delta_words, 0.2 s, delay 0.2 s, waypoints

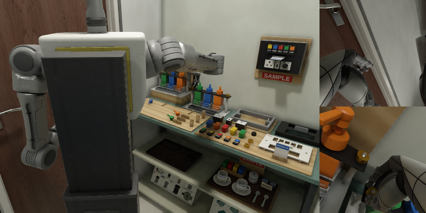R 232 470 1489, -1 100 0, 76 0 65, 17, tips 16 35 133, 26 65 134, 6 71 135, -11 43 66. L -531 172 878, -32 -90 -30, 93 -35 6, 104, tips 9 10 133, 25 -112 135, 6 -113 135, -11 -113 131. Base. Camera 612, 0 39 92, 100 0 0

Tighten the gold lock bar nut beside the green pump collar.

R right 3 up 1 near 3 ccw 17 open 4t500497500i500505501m499502500r500500501 L right 1 near 1 tipaway 0 B500500500
